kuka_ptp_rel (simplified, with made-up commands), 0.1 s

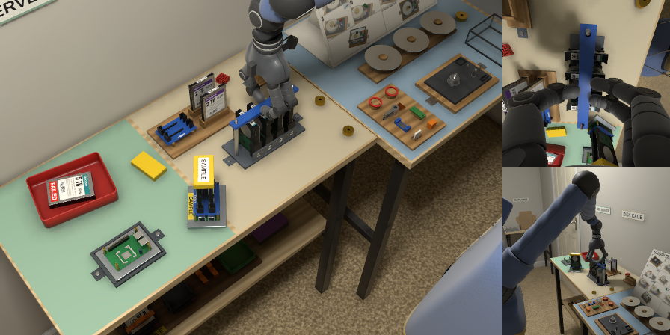R joints 136 3 -122 101 -53 39 4, 686 132 120, 0 0 -100, -100 -8 0, 14, tips 0 -21 160, 15 15 161, -15 15 160. Torso joints 445. Camera -95 732 1170, 50 -36 -79, -58 -81 0

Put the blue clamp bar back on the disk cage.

PTP_REL {A1 -0.04, A2 0.00, A3 0.00, A4 0.02, A5 0.01, A6 -0.05, A7 0.02}
GRIP(0.0)
